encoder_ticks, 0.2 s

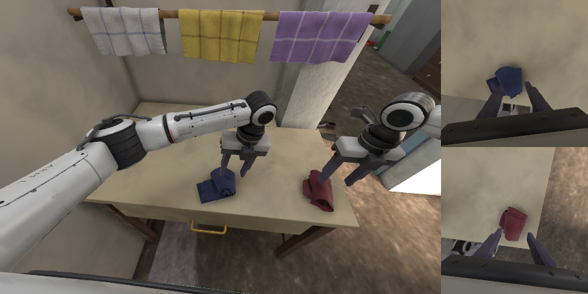R joints 90 62 -100 105 88 -80 -137, 444 -320 888, 0 1 -100, 0 -100 -1, 71. L joints 71 1 -79 74 67 -105 79, 457 -3 864, -3 17 -98, 17 -97 -18, 61. Torso joints 375. Base. Head 6 49. Camera 148 8 1341, 66 7 -75, 10 -100 0
3072,2758,915,3238,3046,1133,486,71,2855,2059,1154,2886,2808,856,2951,61,375,0,0,2048,2113,2602

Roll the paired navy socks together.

3072,2758,915,3238,3046,1133,485,71,2837,2058,1145,2870,2793,875,2952,64,375,0,0,2048,2113,2602
